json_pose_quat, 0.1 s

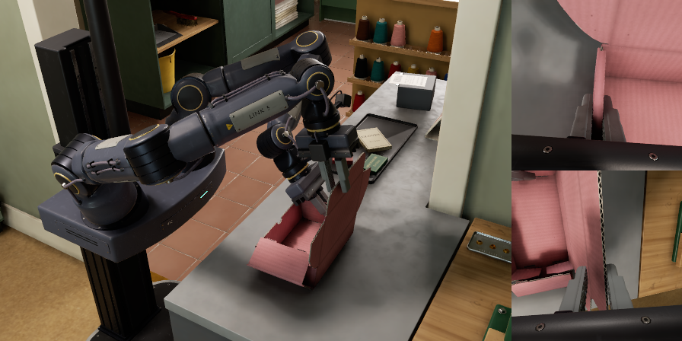R 609 -37 235, 27 1 -96, 96 4 27, 21. L 532 104 37, 68 2 -74, 3 -100 0, 9. Base. Camera 1002 -901 888, -47 69 -55, 84 54 -4
{"right": {"position": [0.609, -0.037, 0.235], "rotation": [0.092, 0.686, 0.715, 0.098], "gripper": 0.021}, "left": {"position": [0.532, 0.104, 0.037], "rotation": [0.006, -0.932, -0.013, -0.363], "gripper": 0.009}, "base": [0.000, 0.000, 0.000]}

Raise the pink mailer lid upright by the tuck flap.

{"right": {"position": [0.612, -0.037, 0.230], "rotation": [0.094, 0.689, 0.712, 0.101], "gripper": 0.000}, "left": {"position": [0.532, 0.106, 0.025], "rotation": [0.006, -0.934, -0.015, -0.358], "gripper": 0.004}}
